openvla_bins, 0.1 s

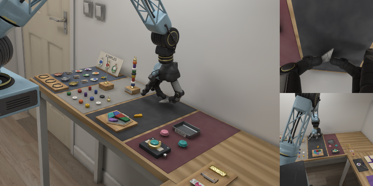R 118 28 1232, 8 88 47, -69 -29 66, 19, tips 0 -23 158, 30 116 164, 0 19 161, -30 116 165. Base. Camera 539, 9 -91 -39

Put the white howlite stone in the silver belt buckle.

115 130 114 129 133 123 7 128 128 128 128 128 128 128 128 128 128 128 128 128 128 128
